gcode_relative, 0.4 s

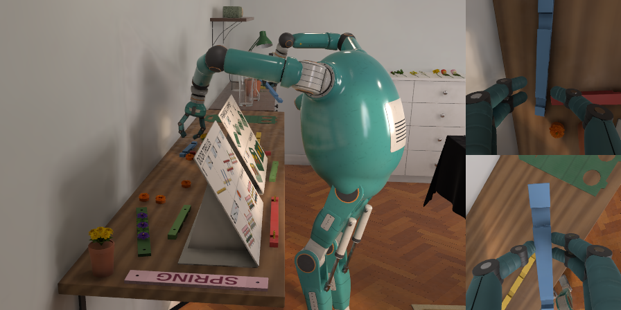R 516 -295 244, 43 -5 -90, -43 -89 -16, 16, tips 0 -17 145, 12 16 146, -12 16 145. L 590 208 73, 18 8 -98, -89 -41 -19, 30, tips 0 18 144, 12 -29 147, -12 -29 147. Base. Camera -766 1877 582, 54 -80 -27, -82 -57 1

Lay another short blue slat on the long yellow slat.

T1 G91 G1 X0.0 Y0.0 Z0.0 A0.0 B0.0 C0.0 S0.9
T2 G91 G1 X3.0 Y22.4 Z3.4 A-3.9 B8.2 C-0.1 S38.6
T2 M100 (thumb) 0.0 3.1 0.0
